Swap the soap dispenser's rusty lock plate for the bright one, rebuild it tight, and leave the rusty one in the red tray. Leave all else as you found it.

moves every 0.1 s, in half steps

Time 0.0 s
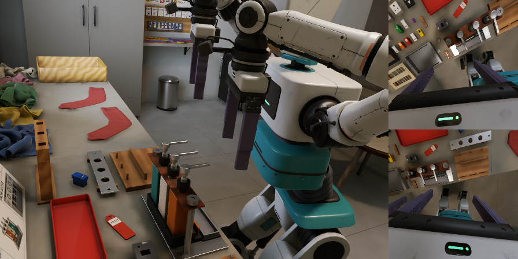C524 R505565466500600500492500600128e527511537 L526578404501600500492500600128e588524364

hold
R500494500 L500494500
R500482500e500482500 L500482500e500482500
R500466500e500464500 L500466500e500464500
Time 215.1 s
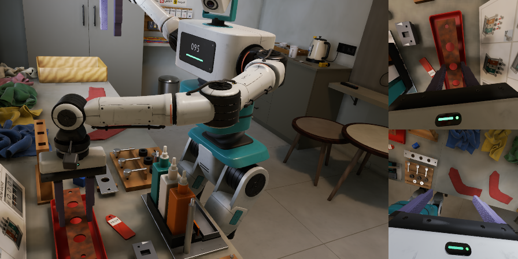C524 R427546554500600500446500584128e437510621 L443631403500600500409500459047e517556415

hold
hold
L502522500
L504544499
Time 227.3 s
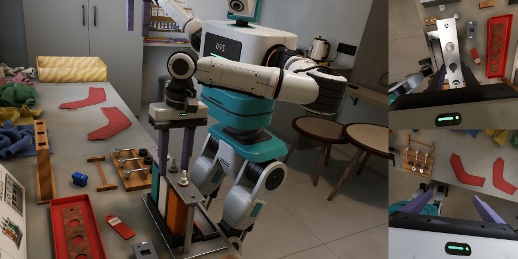C524 R449546568500600500447500585128e459510635 L496607425500600500409500458047e570544417

L500510500
L500510500
L500510500
L500510500
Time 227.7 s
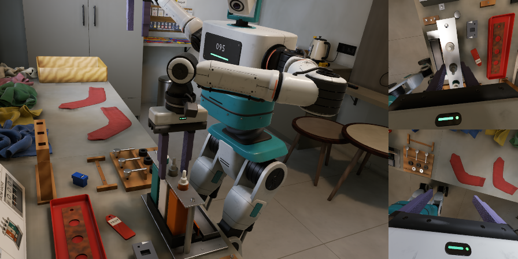C524 R449546568500600500447500585128e459510635 L496609425500600500409500458047e570545417

L500510500
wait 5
L498502500
hold
hold
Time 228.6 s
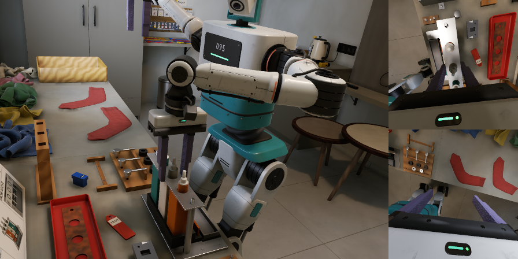C524 R449546568500600500447500585128e459510635 L496611425500600500409500458047e570546417

L498502500500500500510
L498502500500500500509
hold
hold
L500500500
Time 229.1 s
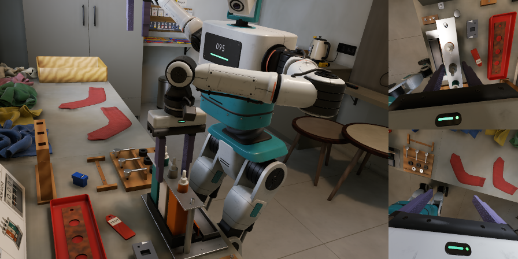C524 R449546568500600500447500585128e459510635 L495611425500600500409500458056e570546417

L502484500500504500500
L502460500500510500500
L500440500500522500500
L500426500500538500500e494468503
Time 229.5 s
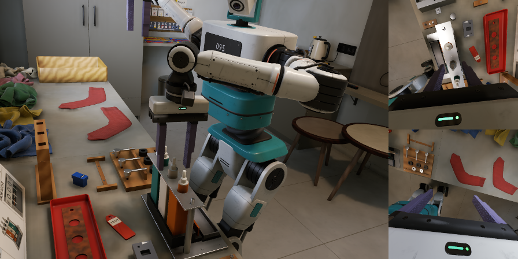C524 R449546568500600500447500585128e459510635 L495601425500600500404500470056e570543417

L497424520500550500500
L492432545500556500500
L485458579498556500500
L480484606498550500500
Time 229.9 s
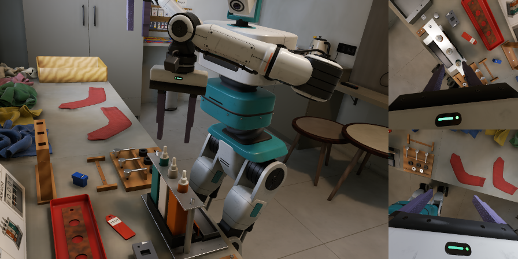C524 R449546568500600500447500585128e459510635 L493589438500600499401500512056e566537419

L476500620500548498500
L475504624502548498500e435490517
L478522618502550500500e435494521
L481546610500552500500
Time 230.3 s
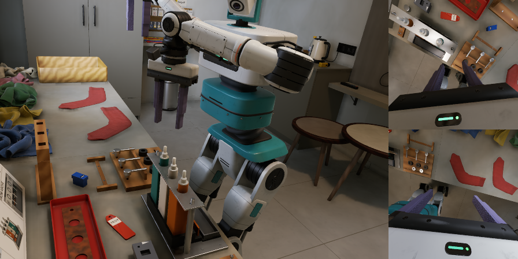C524 R449546568500600500447500585128e459510635 L488592465500600499412501548056e552536423

L483572595502552500500
L483592578502550500500
L486602571502548500500
L487604569502548500500
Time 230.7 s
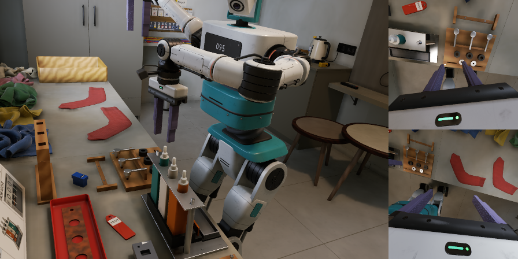C524 R449546568500600500447500585128e459510635 L486610481500600499434501575056e538544428

L488602561502542500500
L489596551500536502500
L493580533500524502500
L498560514500510500500
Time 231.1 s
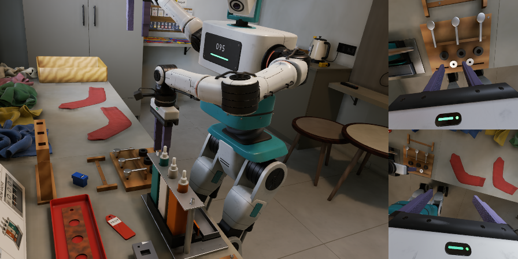C524 R449546568500600500447500585128e459510635 L484632492500600499457501590056e530555434

L500534502
L500512500502500502500
L500500500
L500498498500500500500
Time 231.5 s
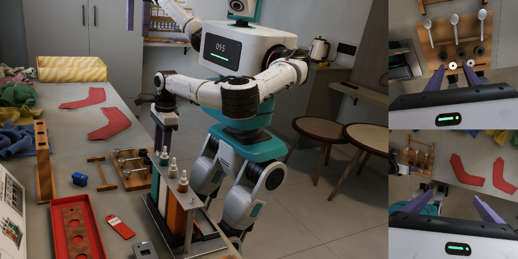C524 R449546568500600500447500585128e459510635 L484635492500600500458500591056e530558434

hold
L500500500500500500484
L502510500
L506522501e500506502
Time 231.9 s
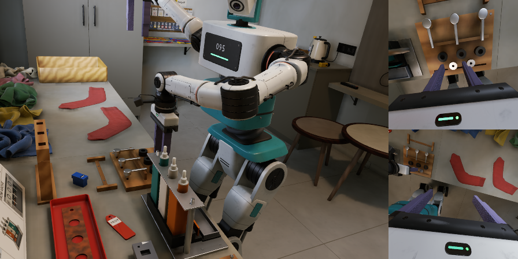C524 R449546568500600500447500585128e459510635 L484637492500600500458500591052e530558434

L506528501e500508502
L502530502
L500522500
L500508500
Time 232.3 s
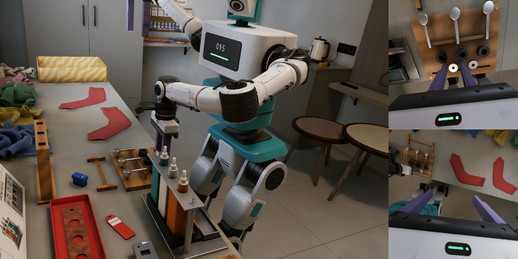C524 R449546568500600500447500585128e459510635 L484642492500600500458500591040e530560434

hold
hold
L500500500500500500460
hold
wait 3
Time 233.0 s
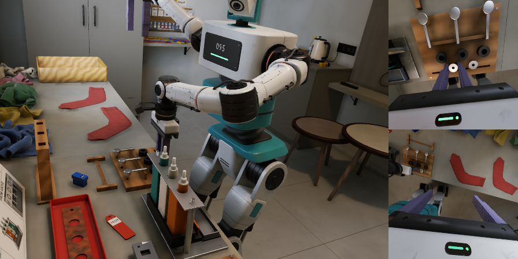C524 R449546568500600500447500585128e459510635 L485642492500600500458500591026e530561434

hold
hold
L500482500
L500458500500498500500
L504432488500474500500
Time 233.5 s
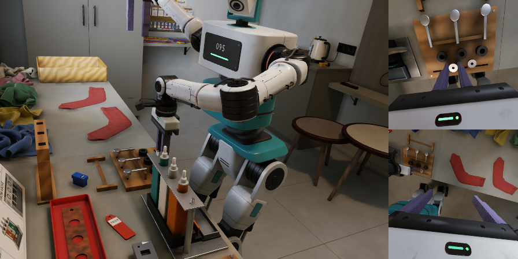C524 R449546568500600500447500585128e459510635 L484638492500600500457500590026e530558434

L507414475500440498500
L509412463500414498500
L512418457500402500500
L512422457500396500500e535458479
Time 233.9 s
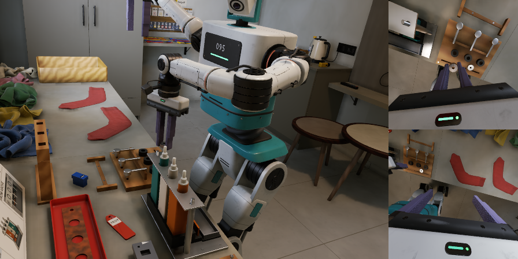C524 R449546568500600500447500585128e459510635 L486619485500600500414500551026e537550429

L512422457502392498500e535452482
L512422455502392498500e534458484
L510420455500394500500e534460486
L513428451500394500500e536460489
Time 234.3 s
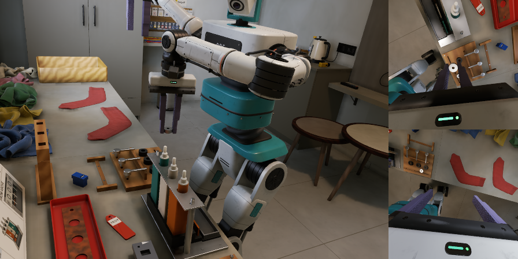C524 R449545568500600500447500585128e459510635 L489601475500600500404500471026e545540425

L515438448500392498500
L514450439500392498500
L517466432500394500500
L521480422500394500500
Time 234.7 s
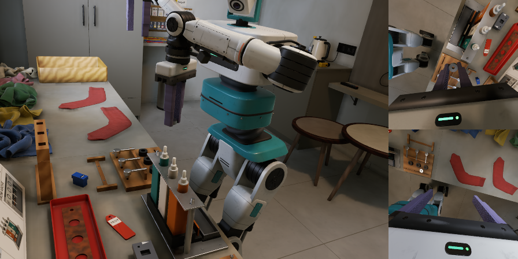C524 R449546568500600500447500585128e459510635 L492590462500600501457501410026e555535422

L522492414500392500500
L522500412498392500500e556496489
L522500412498394500500
L522498412500394500500
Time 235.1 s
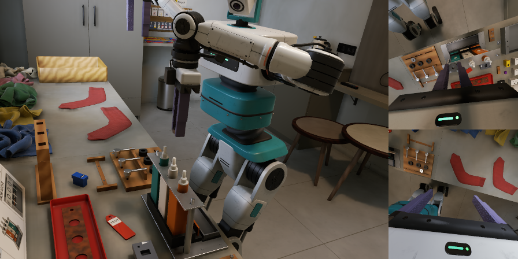C524 R449546568500600500447500585128e459510635 L496589445500600500528500404026e567535419

L524500410500394500500
L524502410500394498500
L522500410498394498500
L522500412498394500500e526498500
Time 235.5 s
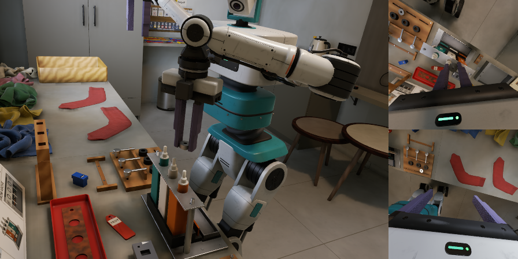C524 R449546568500600500447500585128e459510635 L502589422501600501593500464026e575536418

L522500412498394500500e522494501
L521502416500392500500
L520506424500392500500
L516520444498394500500
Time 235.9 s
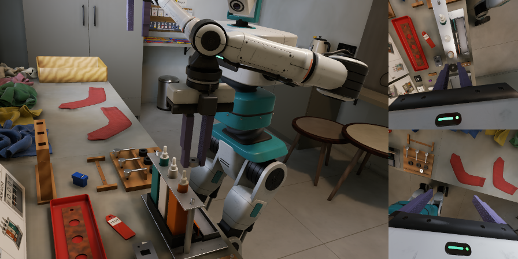C524 R449546568500600500447500585128e459510635 L506589404500600501589499545026e579536418

L509534467498394500500
L502544484498394500500
L501552496500396500500
L500548500500422500500e504510499
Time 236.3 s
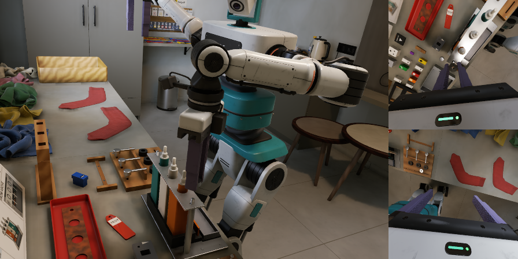C524 R449546568500600500447500585128e459510635 L508599399500600500529500596026e580540417

L500540500500458500500e504502501
L500524502500484502500e506502501
Le502506498
L500500500500500500500
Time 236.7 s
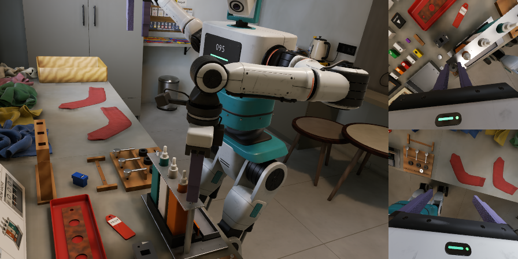C524 R449546568500600500447500585128e459510635 L508605399500600500510500600026e581541417

hold
hold
L500502500
L500506500
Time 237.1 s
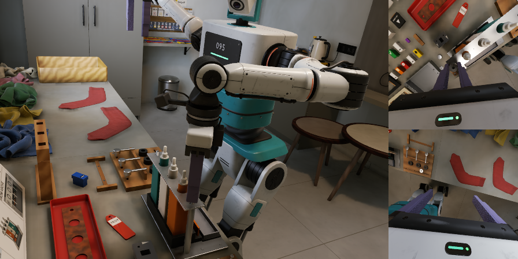C524 R449546568500600500447500585128e459510635 L508605399500600500510500600026e581541417

L502510500
L500512500
L500510500
L500508500
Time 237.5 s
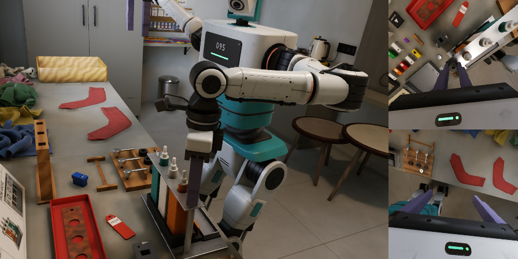C524 R449546568500600500447500585128e459510635 L508607399500600500510500600026e581542417

L500506500
hold
hold
L500502500500548500500
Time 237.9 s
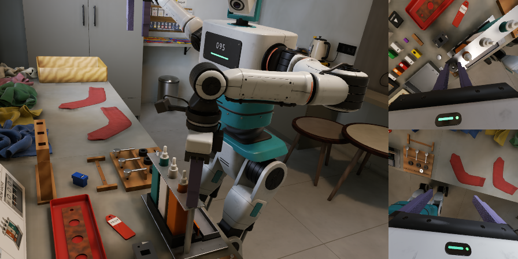C524 R449546568500600500447500585128e459510635 L508608399500600500515500599026e581542417

L500502500500598500500
L500502500500614500500
L500502500500616500500
L500502500500616500500e498498500
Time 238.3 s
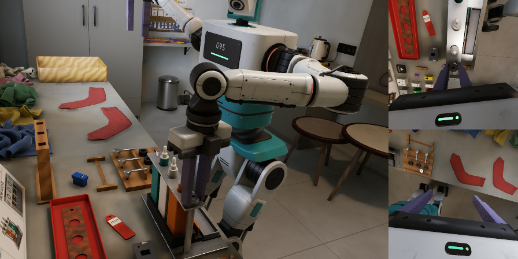C524 R449546568500600500447500585128e459510635 L508608400500600500585500552026e581543417

L500502500498616500500
L500502500498616500500
L500502498500616500500
L500502498500616500500
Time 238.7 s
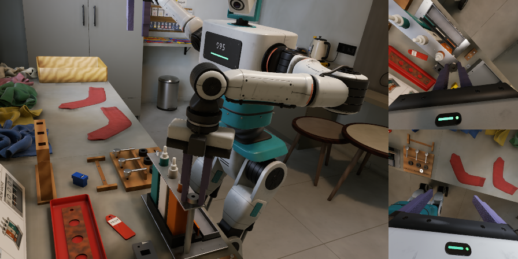C524 R449546568500600500447500585128e459510635 L508608400500600500597500477026e581543417

L500502498498616500500e498498500
L500502498498616500500
L500502498500616500500
L500502498500616500500
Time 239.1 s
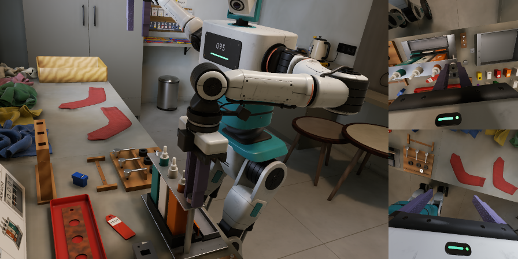C524 R449546568500600500447500585128e459510635 L508608399500600500533500406026e581543417

L498502498498616500500e496498499
L498502498498616500500
L498502498498616500500
L498502500498616500500
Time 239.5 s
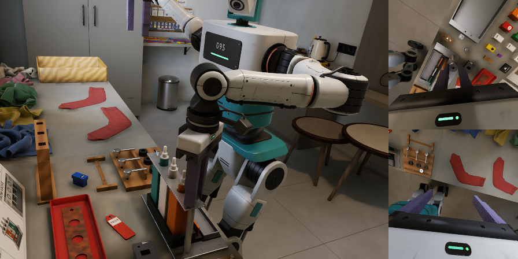C524 R449546568500600500447500585128e459510635 L508608399500600500448500415026e581543417

L498502500498616500500
L498502500500616500500e496498499
L498502500500616500500
L498502500498616500500
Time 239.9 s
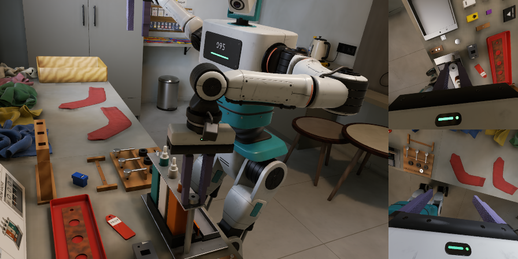C524 R449545568500600500447500585128e459509636 L508608399500600500403500476026e581544417

L498502500498616500500
L498502500500616500500
L498502500500616500500e498498500
L500502500500616500500
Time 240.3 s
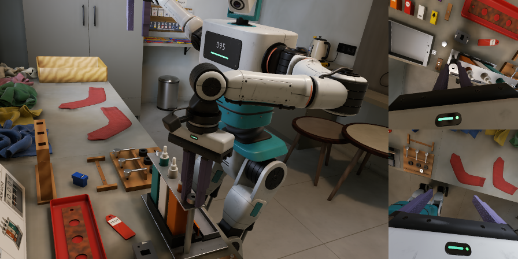C524 R449545568500600500447500585128e458509636 L508608399500600500427500569026e581544417

L500502500500608500500
L500502500500568500500
L500502500500524500500
hold
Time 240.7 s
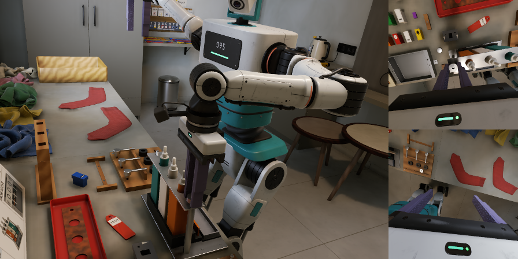C524 R449546568500600500447500585128e458509636 L508608399500600500461500592026e581544417

hold
L500502500500500500511
hold
hold
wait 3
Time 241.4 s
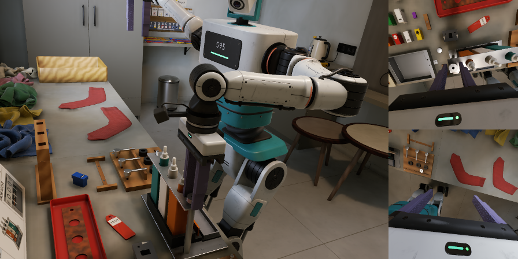C524 R449546568500600500447500585128e458509636 L508608399500600500461500592037e581544417

L500498500500474500500
L500498500500430500500
L500500500500400500500
L500500500500390500500
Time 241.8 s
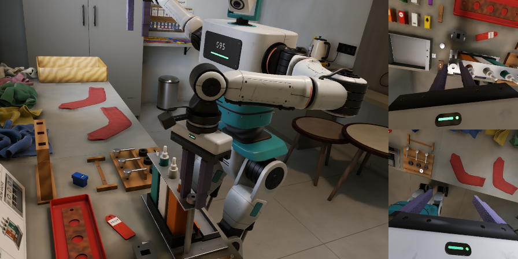C524 R449546568500600500447500585128e458509636 L508608399500600500432500573037e581545417

L500500500500390500500
L500500500500390500500e498496500
L500500500500390500500
L498500500500390502500
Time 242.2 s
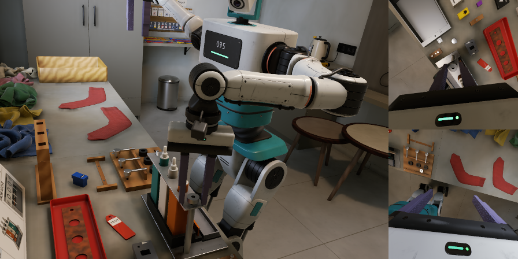C524 R449545568500600500447500585128e458509636 L508608399501600500400501497037e581544417

L500502500500390502500
L500500500502390500500
L500500500502390500500e498496500
L500500500500390500500
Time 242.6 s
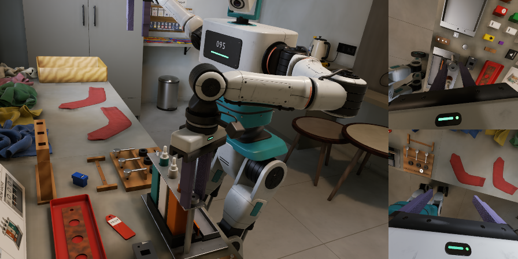C524 R449545568500600500447500585128e458509636 L508608399500600500444501417037e580544417

L500500500500390500500
L500500500500390500500
L500500500500390500500e502494502
L500500500500390500500
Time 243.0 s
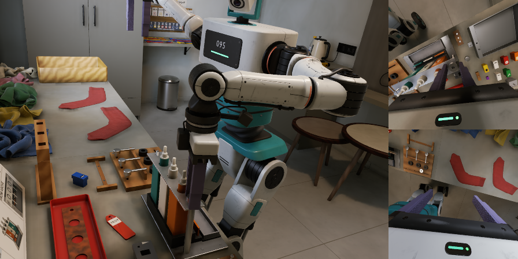C524 R449546568500600500447500585128e458509636 L508609399501600500525500403037e580544417

L500498500500390502500
L500498500500390502500
L500502500500390500500
L500500500500390500500
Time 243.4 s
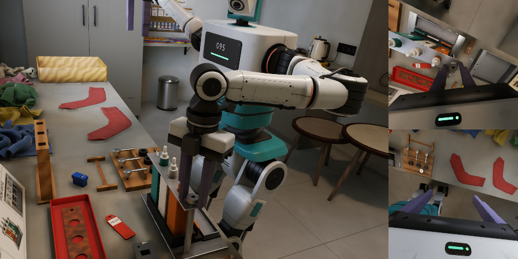C524 R449545568500600500447500585128e459510635 L508608399500600500589500455037e581544417

L500500500500390500500e500494500
L500500500502390500500
L500500500502390500500
L500502500500390500500
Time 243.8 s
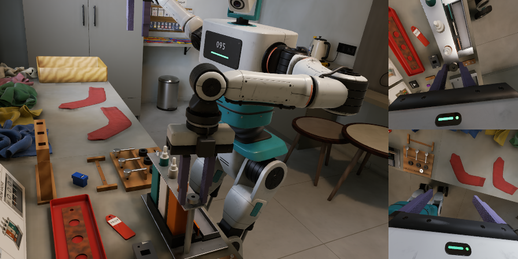C524 R449546568500600500447500585128e458509636 L508608399500600500593500537037e581544417

L500500500500390500500
L500500500500390500500
L500500500500414500500e498496500
L500500500500460500500
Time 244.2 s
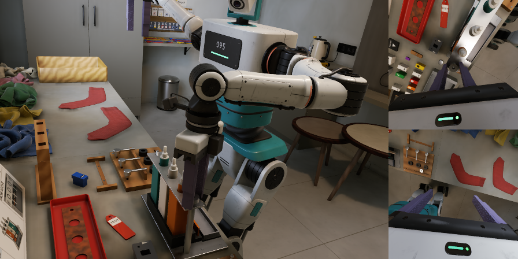C524 R449545568500600500447500585128e458509636 L508608399500600500541500591037e581544417

hold
hold
hold
L500500500500500500463
hold
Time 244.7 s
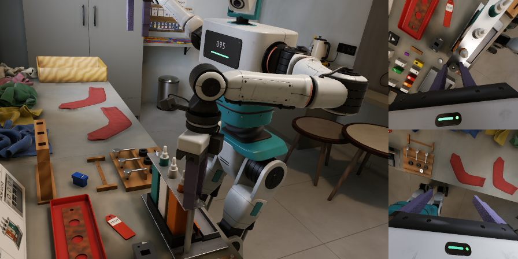C524 R449546568500600500447500585128e458509636 L508608399500600500537500593037e581543417

hold
hold
hold
hold
L500500500500526500500
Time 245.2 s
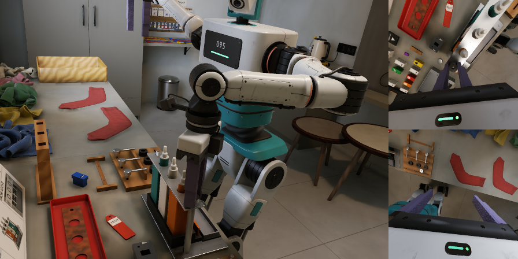C524 R449546568500600500447500585128e458509636 L508608399500600500540500592026e581543417

L500500500500570500500
L500500500500600500500
L500500498500610500500
L498500498500610500500
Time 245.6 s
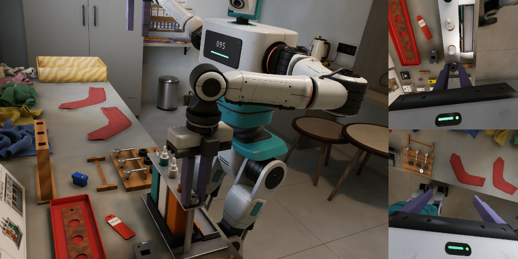C524 R449546568500600500447500585128e458509636 L508608400500600500592500540026e581544417

L498500498500610500500e500492502
L498500498498610500500
L498500498498610500500
L498500500500610500500
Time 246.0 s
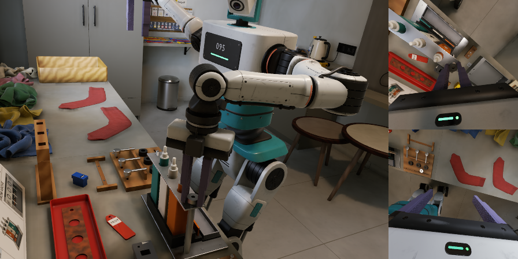C524 R449545568500600500447500585128e459510635 L508608399500600500591500458025e581544417

L498500500500610500500
L498500500500610500500
L500500500500610500500
L500500500500612500500e502494500
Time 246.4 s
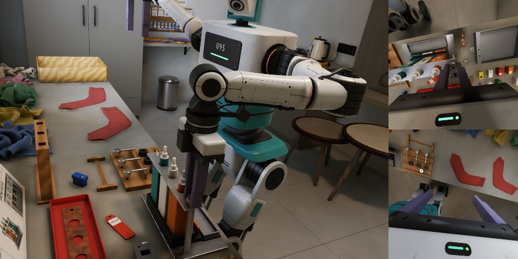C524 R449546568500600500447500585128e459510635 L508608399500600500529500404025e581545417

L500500500500612500500
L500500500500610500500
L500500500498610500500
L500500500498610500500
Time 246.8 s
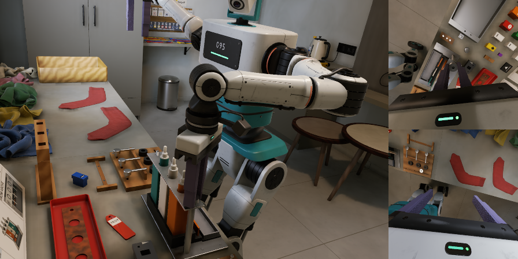C524 R449546568500600500447500585128e458509636 L508609399500600500456500410025e581544417

L500500498500610500500
L498500498500610500500
L498500498498610500500
L498500498498610500500e500496500
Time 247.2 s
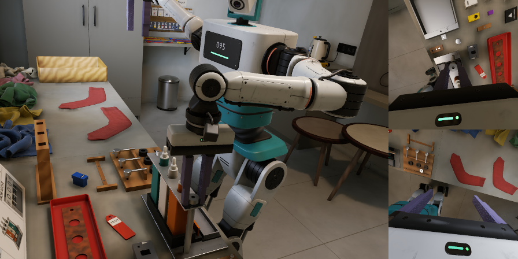C524 R449545568500600500447500585128e458509636 L508609400500600501401501483025e581545417

L498500498498610500500
L498500498498610502500
L498500498500612500500
L498500498500612500500
